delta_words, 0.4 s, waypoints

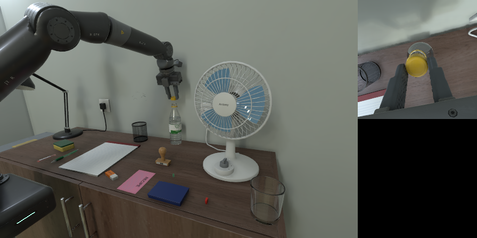R -33 132 903, 15 93 34, 91 0 -40, 31. Camera 383, -1 27 96, 100 4 0

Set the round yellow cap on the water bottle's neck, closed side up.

R right 1 down 4 away 6 ccw 1 close 6
